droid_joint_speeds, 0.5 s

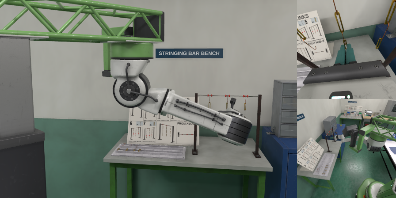R joints 50 69 -102 88 6 -6 -115, 1040 64 1004, 77 58 -26, 60 -80 0, 7. Torso joints 427. Base. Camera -325 -743 1337, 69 71 -14, 71 -70 0

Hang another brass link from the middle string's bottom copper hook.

[0.00, -0.03, 0.00, -0.02, -0.02, 0.01, -0.01, 1.00, 0.000, 0.000, 0.000, 0.000]
